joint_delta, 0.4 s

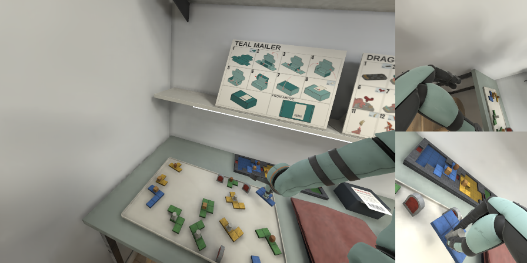R joints 23 135 -52 139 69 -60 150, 305 -517 80, 0 0 -100, 30 -95 0, 3, tips 13 28 104, 13 50 105, 6 36 58. L joints -58 9 37 137 154 -80 46, 163 296 114, 35 -92 15, -85 -24 47, 81, tips 13 10 103, 18 -89 104, 3 -90 105. Torso joints 166. Base. Head -33 18. Camera 192 -50 526, 71 -51 -49, -52 -84 12

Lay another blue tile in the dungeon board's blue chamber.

R492440533305539640180497t501506498i501494498m500500498 L500500500500501500500500 B500500500
